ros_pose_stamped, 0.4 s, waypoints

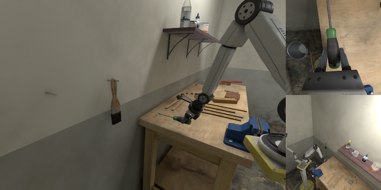R 372 -308 76, 39 -33 -86, -34 -92 20, 31. Camera 443 409 440, 22 -92 -32, -97 -25 3
pose: {position: {x: 0.3725, y: -0.3079, z: 0.0758}, orientation: {x: 0.954, y: -0.145, z: 0.225, w: 0.137}}
gripper: {position: 0.0313}

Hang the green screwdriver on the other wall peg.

pose: {position: {x: 0.4000, y: -0.2741, z: 0.1157}, orientation: {x: 0.965, y: 0.060, z: 0.199, w: 0.160}}
gripper: {position: 0.0000}
